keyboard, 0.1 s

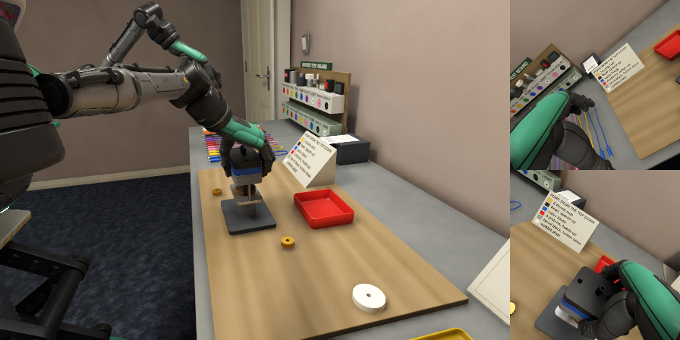R -30 233 569, -5 98 20, 94 -1 33, 52, tips 16 12 125, 21 80 125, 4 78 125, -13 77 122, -28 75 109. L -170 98 846, 0 100 0, -98 0 -22, 96, tips 15 12 123, 21 -106 124, 4 -106 125, -12 -107 122, -28 -104 102. Camera 1165, -1 39 92, 100 3 0

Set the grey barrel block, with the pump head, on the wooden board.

R> a1 r7 w1 x15
